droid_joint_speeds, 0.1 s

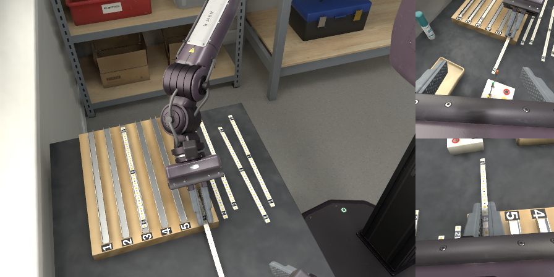R joints 71 45 -100 81 -28 25 -129, 556 -81 42, 13 75 -64, 98 -18 -1, 9. L joints 85 54 -98 87 -34 32 -126, 591 132 172, 19 -78 -60, -98 -20 -5, 110. Torso joints 738. Camera 740 304 743, -30 -61 -74, -89 46 -1

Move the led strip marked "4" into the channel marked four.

[0.17, 0.14, 0.07, 0.23, -0.15, -0.03, 0.10, 1.00, 0.00, 0.00, 0.00, 0.00, 0.00, 0.00, 0.00, 0.00, 0.000]
